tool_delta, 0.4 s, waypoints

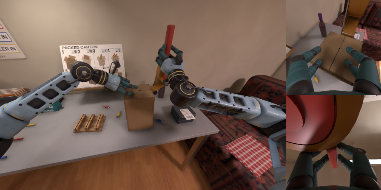R 104 84 452, -11 -42 90, -98 -12 -17, 15, tips 18 -18 130, 19 14 130, -19 16 130, -19 -16 131. L -69 252 429, 67 57 47, 57 1 -82, 60, tips 19 38 131, 19 -38 131, -19 -38 131, -19 38 131. Base. Head -10 35. Camera 534, 0 58 82, 100 0 0

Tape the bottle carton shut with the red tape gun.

R497581503484500465485t500528485i499466479m499464478r499538474 L497500502500499500501t500501500i500500500m500497500r500504500 B500500500
